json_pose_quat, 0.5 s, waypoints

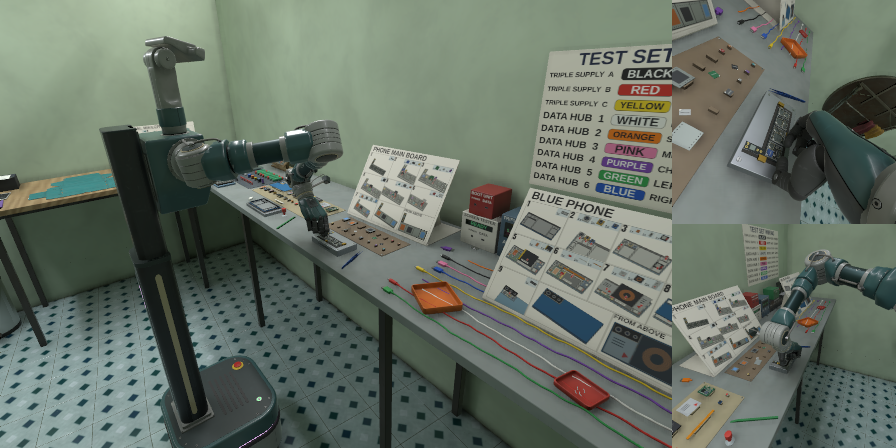R 417 -186 30, 1 -5 -100, -10 -99 5, 6, tips 17 32 106, 18 63 108, 6 44 74, -10 40 66, -21 39 59. Base. Camera -192 -1189 565, 51 76 -39, 82 -58 -5
{"arm": {"position": [0.417, -0.186, 0.030], "rotation": [0.023, 0.998, -0.049, 0.006], "gripper": 0.006, "thumb": [0.017, 0.032, 0.106], "index": [0.018, 0.063, 0.108], "middle": [0.006, 0.044, 0.074], "ring": [-0.010, 0.040, 0.066], "little": [-0.021, 0.039, 0.059]}, "base": [0.000, 0.000, 0.000]}

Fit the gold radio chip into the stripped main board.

{"arm": {"position": [0.424, -0.181, 0.033], "rotation": [0.022, 1.000, -0.002, 0.006], "gripper": 0.000, "thumb": [0.017, 0.036, 0.107], "index": [0.019, 0.058, 0.108], "ring": [-0.010, 0.040, 0.065]}}
